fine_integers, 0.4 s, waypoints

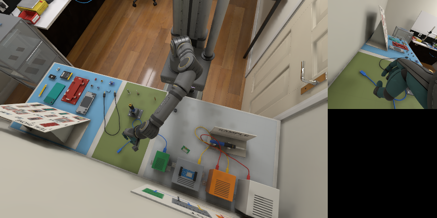R 623 -113 109, 40 -8 -91, -31 -95 -5, 8, tips 14 25 91, 15 54 91, 6 37 62. Base. Camera 696 152 900, -34 -17 -92, -30 95 -7
62350,-11332,10929,30143,-4951,6526,758,1446,2513,9060,1472,5362,9135,565,3702,6192,0,0,0

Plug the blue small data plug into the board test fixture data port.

64340,-16822,3242,28941,-5106,8053,787,1488,2510,9004,1472,5362,9129,564,3704,6203,-1,-4,-1
